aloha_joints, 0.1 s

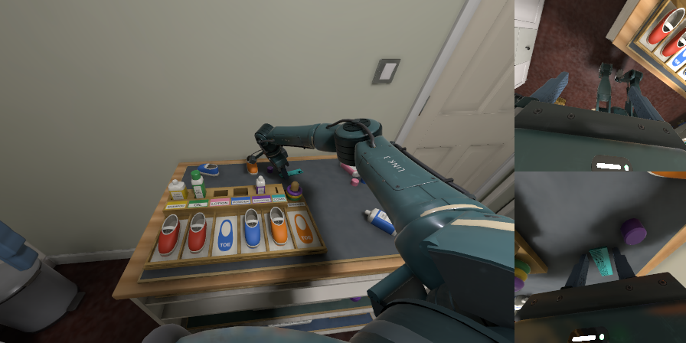R joints 92 32 -113 54 -98 84 -63, 597 -388 26, -2 -42 -91, 100 -6 0, 44. L joints 119 61 -88 123 118 -105 66, 330 237 252, 0 0 -100, 0 -100 0, 110. Torso joints 327. Base. Camera 109 -37 461, 73 -35 -59, -43 -90 0
[2.084, 1.072, -1.540, 2.148, 2.052, -1.829, 1.144, 1.00, 1.607, 0.561, -1.971, 0.938, -1.710, 1.468, -1.100, 0.40, 0.327, 0.000, 0.000, 0.000]

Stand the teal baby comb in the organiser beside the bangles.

[2.084, 1.072, -1.540, 2.148, 2.052, -1.829, 1.144, 1.00, 1.608, 0.564, -1.971, 0.941, -1.711, 1.467, -1.100, 0.34, 0.327, 0.000, 0.000, 0.000]
